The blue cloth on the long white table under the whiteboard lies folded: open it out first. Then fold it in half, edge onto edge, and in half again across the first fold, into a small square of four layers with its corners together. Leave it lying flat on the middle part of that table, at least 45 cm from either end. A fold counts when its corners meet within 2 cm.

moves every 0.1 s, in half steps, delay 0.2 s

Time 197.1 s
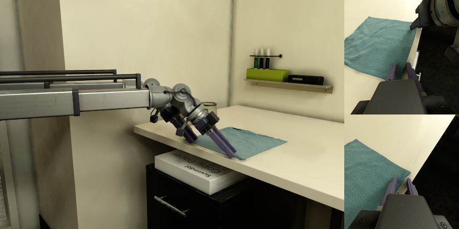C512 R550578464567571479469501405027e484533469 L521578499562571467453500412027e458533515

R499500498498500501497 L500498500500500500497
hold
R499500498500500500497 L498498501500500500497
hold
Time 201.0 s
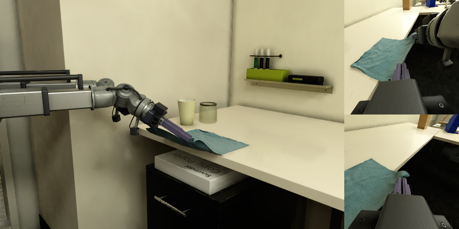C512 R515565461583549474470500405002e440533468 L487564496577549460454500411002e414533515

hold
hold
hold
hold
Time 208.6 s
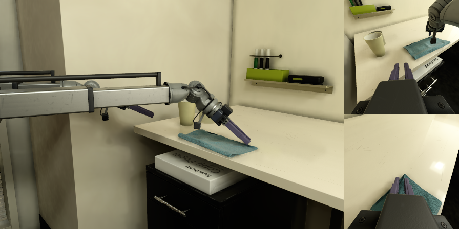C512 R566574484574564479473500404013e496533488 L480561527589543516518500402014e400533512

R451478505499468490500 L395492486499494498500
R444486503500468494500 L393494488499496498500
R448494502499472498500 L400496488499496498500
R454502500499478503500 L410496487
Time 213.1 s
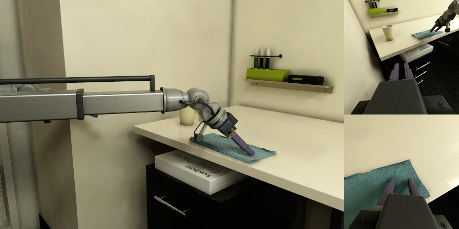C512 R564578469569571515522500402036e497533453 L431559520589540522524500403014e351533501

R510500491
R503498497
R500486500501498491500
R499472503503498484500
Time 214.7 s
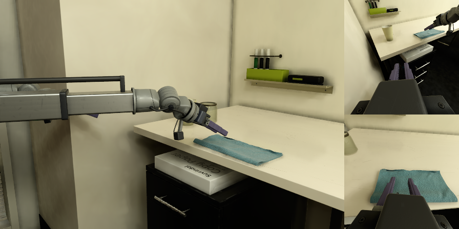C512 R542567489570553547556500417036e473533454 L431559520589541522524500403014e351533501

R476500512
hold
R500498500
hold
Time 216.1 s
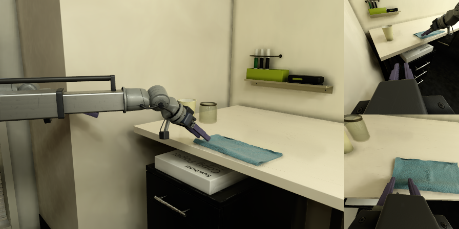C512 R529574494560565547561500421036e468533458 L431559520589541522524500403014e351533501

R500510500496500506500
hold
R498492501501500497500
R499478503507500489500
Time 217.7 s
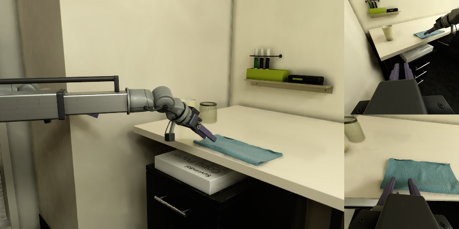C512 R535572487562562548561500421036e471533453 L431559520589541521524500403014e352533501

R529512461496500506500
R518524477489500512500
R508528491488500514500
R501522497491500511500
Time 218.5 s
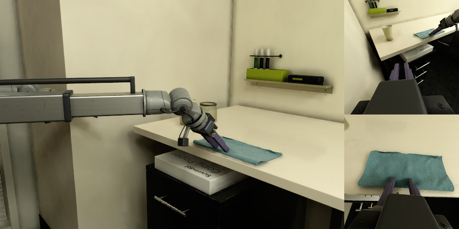C512 R542578477556571543561500421036e483533446 L431559520589540522524500403014e352533501

R510464484512500484500
R522466470512500486500
R530476463508500491500
R531486460504500494500
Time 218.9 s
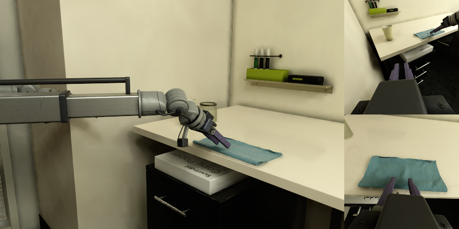C512 R544573475562563548561500421036e480533442 L431559520589540521524500403014e351533501

R519492475
hold
hold
hold
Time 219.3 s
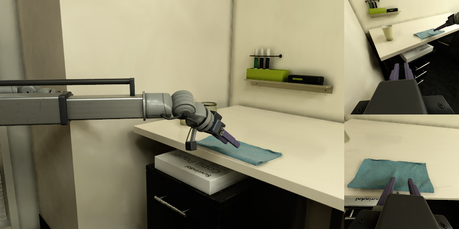C512 R549571468564559550561500421036e484533435 L431559520589541522524500403014e351533501

hold
R510500484498500501500
R524504469
R529510461496500506500
R527518466492500509500
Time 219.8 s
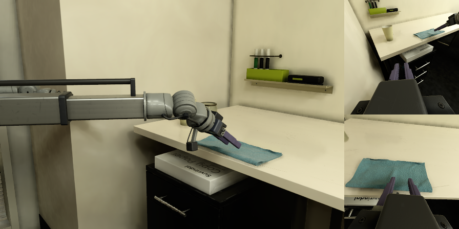C512 R550571466564560549561500421036e485533434 L431559520589541521524500403014e351533501

R519522475491500511500
R507522489491500511500
R501520497491500511500
R498514501492500509500
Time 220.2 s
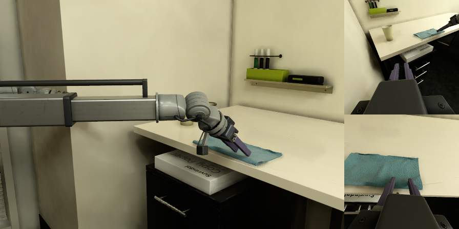C512 R556576460559567545561500421036e494533430 L431559520589541522524500403014e351533501

R498506501
R498498501
R498486501504500494500
R497470505510500486500
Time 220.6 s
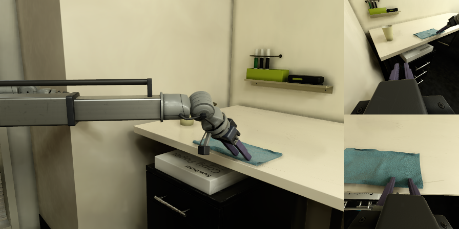C512 R555578460556571543561500421036e495533431 L431559520589540522524500403014e351533501

R490458520515500481500
R481454540515500481500
R472462564512500484500
R467472580509500489500
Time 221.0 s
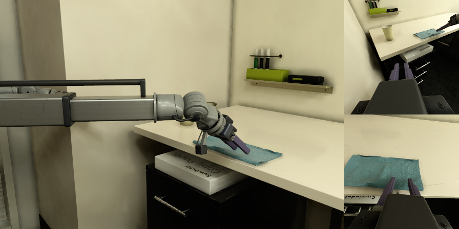C512 R554572462562561548561500421036e491533430 L431559520589541522524500403014e351533501

R462480590506500494500
R463486588503500497500
R464492585501500497500
R465496581
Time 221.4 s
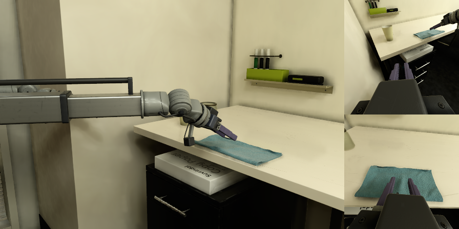C512 R547567482567554552561500421036e480533445 L431559520589541522524500403014e352533501

R468500576
R473502566499500503500
R478502555
R482502548499500503500
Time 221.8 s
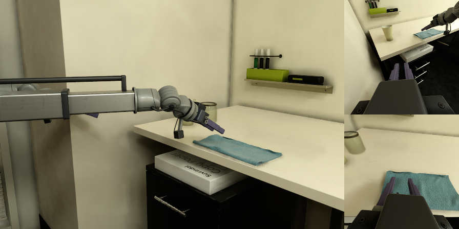C512 R540568497567554551561500421036e474533459 L431559520589541522524500403014e352533501

R488502529
hold
hold
hold
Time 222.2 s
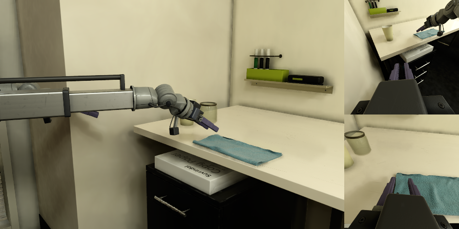C512 R538568504566555551561500421036e473533465 L431559520589541522524500403014e351533501

hold
R495506510497498503497
R494514519494498506496
R497524516491498511500
R500530506488500514500
R502530499488500514500
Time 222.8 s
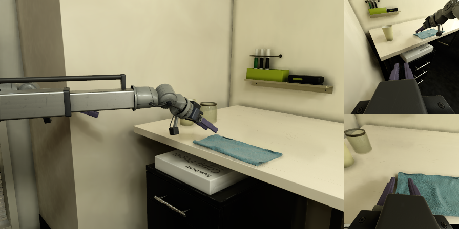C512 R537571506564559550562500421036e474533468 L431559520589541522524500403014e351533501

R501526497490500514500
R501520497493500511500
R499514498494500508500
hold
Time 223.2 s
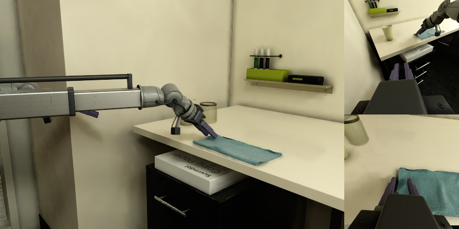C512 R538576506558568545562500421032e478533470 L431559520589541521524500403014e351533501

R498500501498500501497
hold
hold
hold
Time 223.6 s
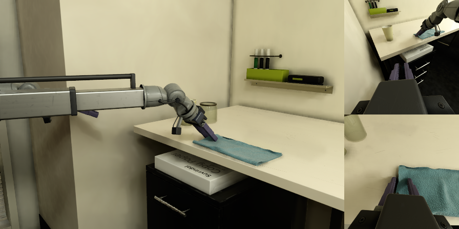C512 R538578506555571543562500421032e479533471 L431559520589540522524500403014e351533501

hold
hold
R498500501501500502497
hold
R498500501500500500497
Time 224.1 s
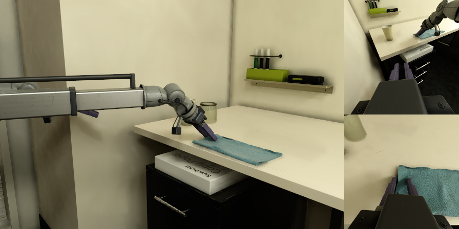C512 R538578506556571543562499421029e479533471 L431559520589540522524500403014e351533501

hold
R498500501501500502497
hold
R498500501500500500497
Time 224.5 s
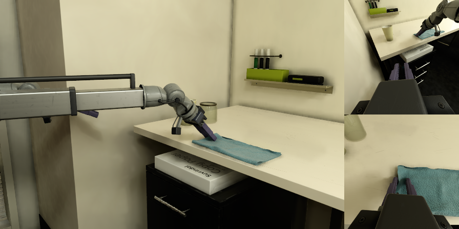C512 R538578506556571543562499421024e479533471 L431559520589540522524500403014e351533501

hold
R499500503500498500497
hold
R500500500501500502497
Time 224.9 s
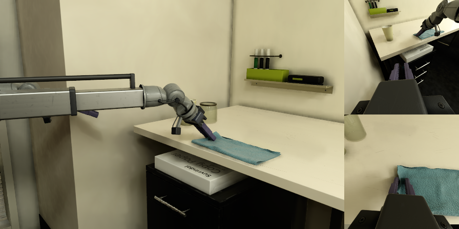C512 R538578506556571543562499421015e479533471 L431559520589540522524500403014e351533501

hold
R498500501500500500497
hold
R501500502500500500497
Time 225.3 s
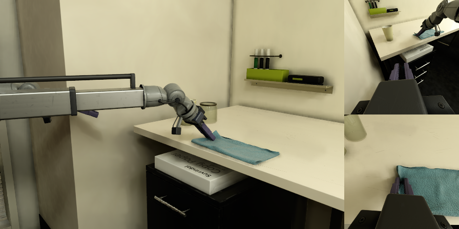C512 R538578506555571543562500421012e479533471 L431559520589540522524500403014e351533501

hold
R500500500
hold
hold
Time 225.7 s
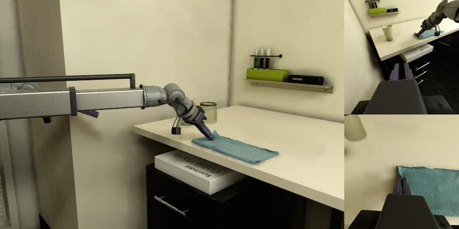C512 R538578506555571543562500421004e479533471 L431559520589540522524500403014e352533501

hold
R501488497504500494500
R503476497509500489500
R506466492512500486497
R507460489513500483500
R508460487513500483500
R508464487512500486508
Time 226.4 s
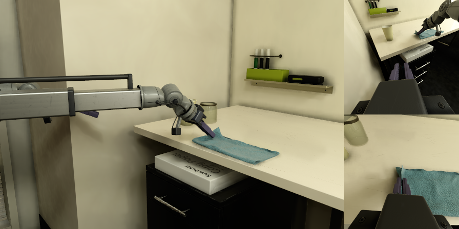C512 R539573505561563548562500421003e476533467 L431559520589541521524500403014e351533501

R510468486511500488500
R511474488507500489500
R506484494504500492500
hold
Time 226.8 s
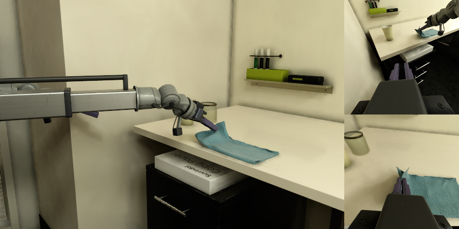C512 R541567502567553553562500421002e475533462 L431559520589541522524500403014e351533501

R498496501
hold
hold
hold
hold
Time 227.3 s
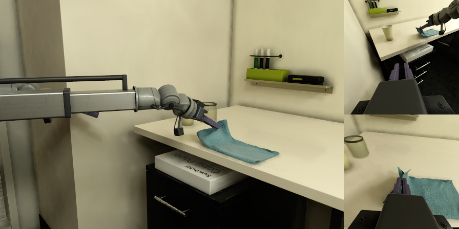C512 R541566502568551553562499421003e475533461 L431559520589541522524500403014e351533501

R506482492506498494500
R513464481511498488500
R522454465513498483500
R533452453515498482500
R542458442512498486500
R548470434509500489500
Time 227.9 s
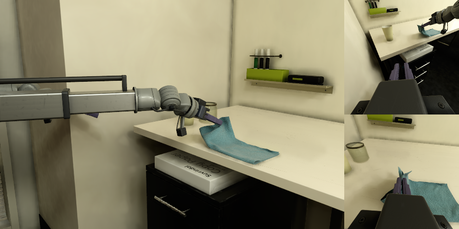C512 R544560498571542557563500422003e476533456 L431559520589541521524500403014e351533501

R547486432503500495500
R549502432498500501500
R548522434492500509500
R547538437486500515500
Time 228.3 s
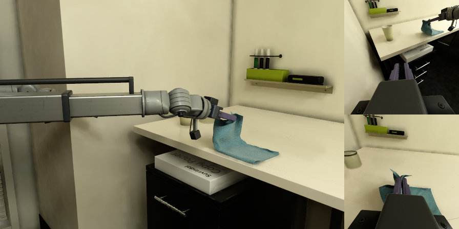C512 R555555482573533560563500423003e486533440 L431559520589541522524500403014e351533501

R539550445483500520500
R533556453480500523500
R522552465482502523500
R515544476483502520500
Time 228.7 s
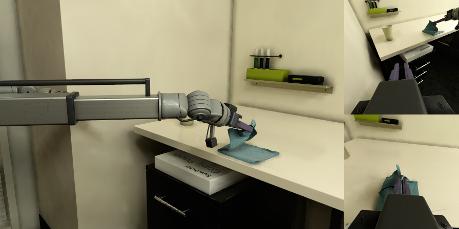C512 R564562471569545557564500423003e495533433 L431559520589541522524500403014e351533501

R508534485486500515500
R506526492489500512500
R503512495
R500502500499500503500
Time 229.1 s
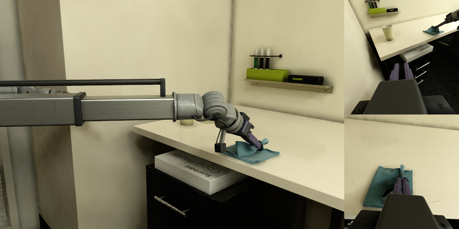C512 R568572465562561550563500423003e504533432 L431559520589541521524500403014e351533501

R498498501
hold
hold
hold
hold
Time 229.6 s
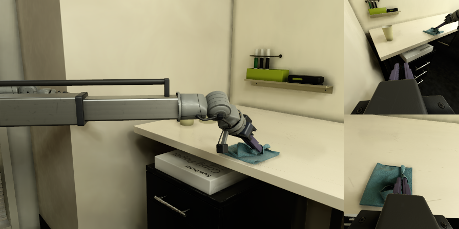C512 R568574464559564549563500423003e506533432 L431559520589541522524500403014e351533501

R494488508503500495500
R490480514506500492500
R485478519506500492500
R488480521506500492500
R488484521504500494500
R490488516503500497500
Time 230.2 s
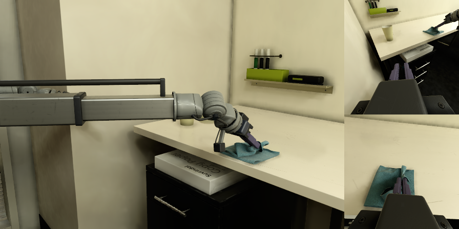C512 R567571467562560551563500423003e503533433 L431559520589541522524500403014e351533501

R493492511
hold
R498496501
R500496500500500500500
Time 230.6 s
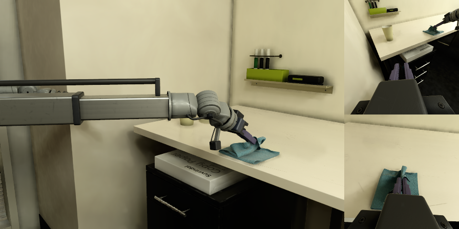C512 R565569470564557552563500423003e500533435 L431559520589541522524500403014e351533501

hold
R498494501 L498494501
R498482501e500486500 L498484501e500486500
R498466501e500470500 L498468501e500470500
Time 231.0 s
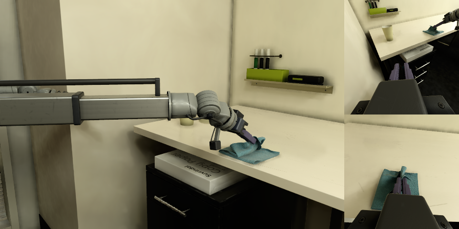C512 R565569470564557552563500423003e500533435 L431559520589541522524500403014e351533501

R498458501e500462500 L498460501e500462500
R498460501e500464500 L498462501e500464500
R498474501e500478500 L498476501e500478500
hold
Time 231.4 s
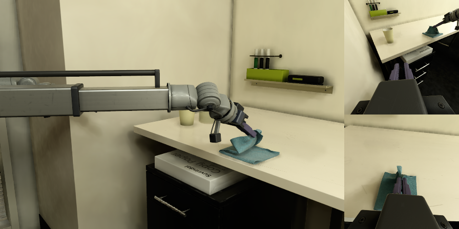C512 R565563470564557552563500423003e500528435 L431553520589541522524500403014e351528501

hold
hold
hold
R501502497498494501500
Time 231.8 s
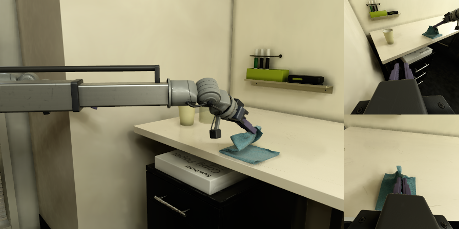C512 R565561470564557552563500423003e500525435 L431551520589541522524500403014e351525501

R506508494497490503500
R509512489496486506500
R509514489494484506500
R508514491494484506500
R506514494494486506500
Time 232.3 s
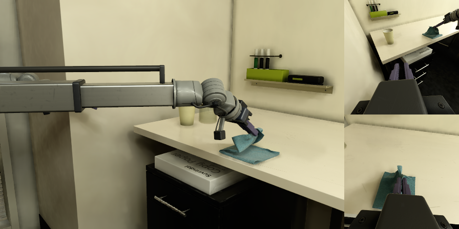C512 R566563469559560555568500427003e504525433 L431551520589541521524500403014e351525501

R504512494494488506500
R503510495495490504500
R501504497497494503500
R500500500
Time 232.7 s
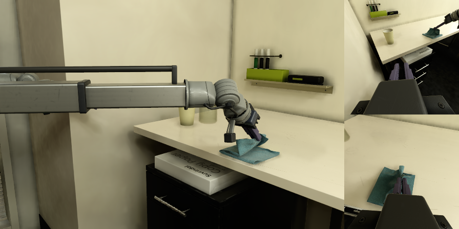C512 R568566467550565557575500434003e511525430 L431551520589541522524500403014e351525501

hold
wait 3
R497496503
hold
hold
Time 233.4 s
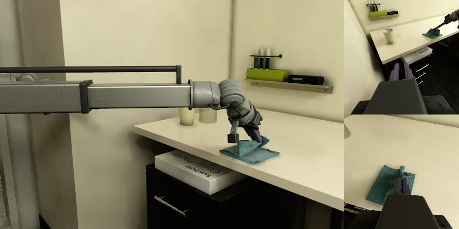C512 R568567467547567558577500436003e513525429 L431551520589541522524500403014e351525501

hold
hold
R500496500499500498511
hold
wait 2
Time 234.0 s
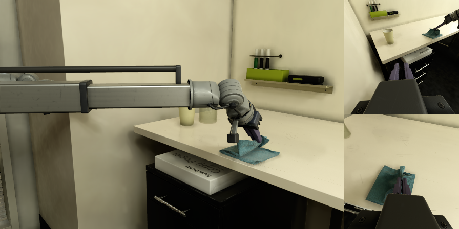C512 R568567467548566557577499436003e513525429 L431551520589541522524500403014e351525501

hold
hold
hold
hold
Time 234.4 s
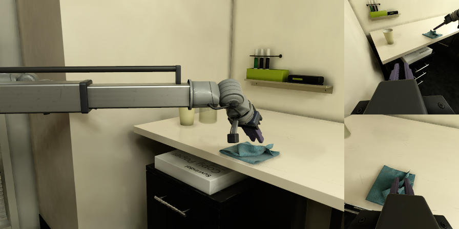C512 R568567467548566557577499436014e513525429 L431551520589541522524500403014e351525501

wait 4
R498498501
R501502496499504503500
R507506489497508503500
R514510485494514506500
R515516482492520507500
R515520482490524509500
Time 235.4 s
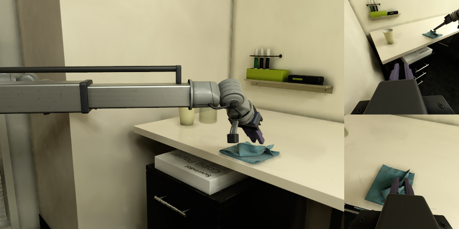C512 R569569465549568554574500433014e514525430 L431551520589541522524500403014e351525501

R515522482489528512500
R515520482489532512500
R515518481491532511500
R515510481494530508500
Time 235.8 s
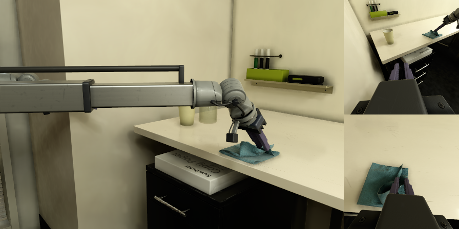C512 R573573462551575542563500422014e515525434 L431551520589541522524500403014e351525501

R513500481499526503500
R506486486504512492500
R499470492509494482500
R493462492510488478500
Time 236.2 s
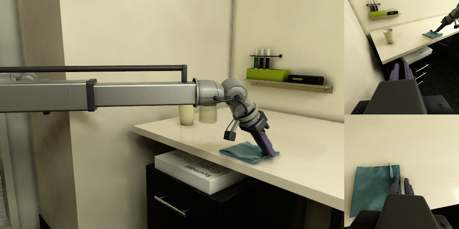C512 R576575457554579527544500410014e517525438 L431551520589541522524500403014e351525501

R489462491510488478500
R486466488509492482500
R483472487508496487500
R487480492506498492500
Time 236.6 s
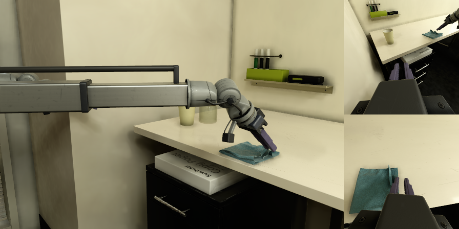C512 R575569456562570535549500413014e511525432 L431551520589541522524500403014e351525501

hold
hold
hold
hold
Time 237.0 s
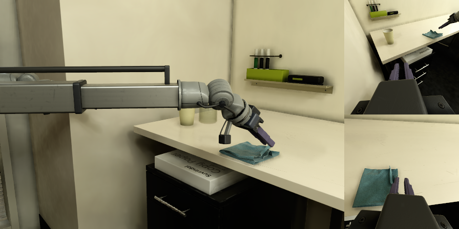C512 R573566454566564539551500414014e506525428 L431551520589541522524500403014e351525501

R506490506503508495500
R515482514504516492500
R519478521505522490500
R519478521505522490500
R517480520503518491500
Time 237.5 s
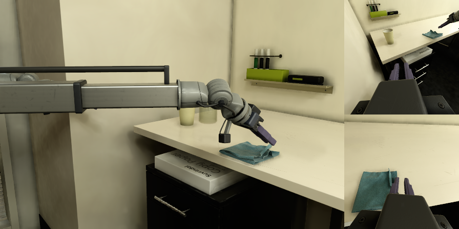C512 R575564455570562536546500411014e506525430 L431551520589541522524500403014e351525501

R513484515501514491500
R507488510501510496500
R503494503501504497500
R500496500
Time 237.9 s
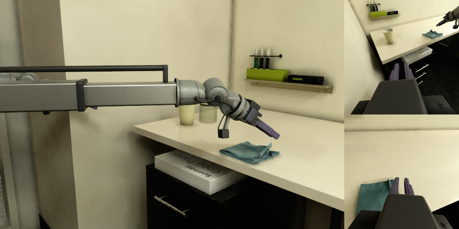C512 R579561459578556527533500406014e505525439 L431551520589541522524500403014e351525500

hold
hold
hold
R498502501 L500502500
R498514501e498520501 L500516500e500520500
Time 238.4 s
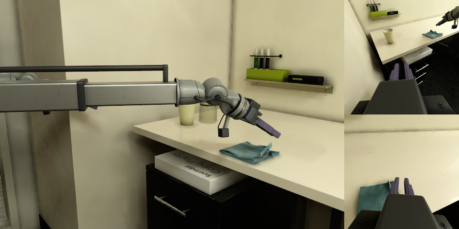C512 R579561459579556527532500405014e505525439 L431551520589541522524500403014e351525501

R498530501e498534501 L498532501e500534500
R498538501e500542500 L499540503e500542500
R498536501e500540500 L499536503e500540500
R498520501e500524500 L498522501e500524500
